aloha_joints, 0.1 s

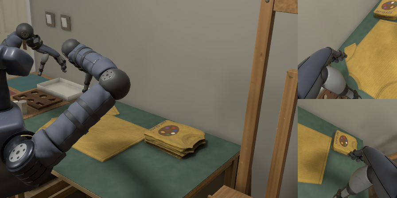R joints 127 7 -84 97 -90 96 -89, 435 79 306, 0 0 -100, 100 0 0, 96, tips 15 -12 123, 21 106 124, 4 106 125, -13 107 122, -28 104 102. L joints -6 87 54 112 92 -101 20, 386 453 295, 0 0 -100, -100 0 0, 96, tips 15 12 123, 21 -106 124, 4 -106 125, -13 -107 122, -28 -104 102. Torso joints 568. Base. Camera -176 -1188 858, 52 77 -38, 84 -55 3
[-0.112, 1.526, 0.942, 1.954, 1.610, -1.755, 0.353, 1.00, 0.015, 0.012, 0.123, 0.021, -0.106, 0.124, 0.004, -0.106, 0.125, -0.013, -0.107, 0.122, -0.028, -0.104, 0.102, 2.208, 0.115, -1.469, 1.694, -1.567, 1.672, -1.561, 1.00, 0.015, -0.012, 0.123, 0.021, 0.106, 0.124, 0.004, 0.106, 0.125, -0.013, 0.107, 0.122, -0.028, 0.104, 0.102, 0.568, 0.000, 0.000, 0.000]

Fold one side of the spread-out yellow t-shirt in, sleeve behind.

[-0.109, 1.523, 0.944, 1.953, 1.609, -1.758, 0.349, 1.00, 0.015, 0.012, 0.123, 0.021, -0.106, 0.124, 0.004, -0.106, 0.125, -0.013, -0.107, 0.122, -0.028, -0.104, 0.102, 2.208, 0.112, -1.469, 1.693, -1.567, 1.672, -1.560, 1.00, 0.015, -0.012, 0.123, 0.021, 0.106, 0.124, 0.004, 0.106, 0.125, -0.013, 0.107, 0.122, -0.028, 0.104, 0.102, 0.568, 0.000, 0.000, 0.091]
